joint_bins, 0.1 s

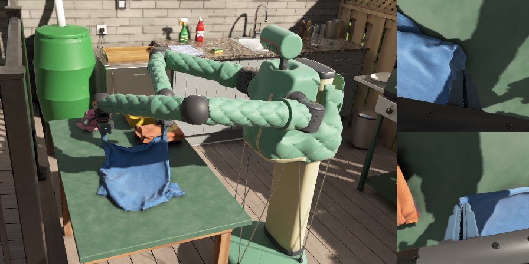R joints 97 51 -100 129 -90 84 -101, 589 -164 942, 0 0 -100, 0 100 0, 4. L joints 101 3 -109 69 -72 77 -118, 878 -180 942, -1 -1 -100, 0 -100 1, 3. Torso joints 618. Base. Camera 1232 1521 1856, -40 -81 -44, -91 41 7

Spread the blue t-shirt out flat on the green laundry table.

129 128 128 130 126 127 130 4 130 130 127 133 126 125 130 0 134 128 128 128
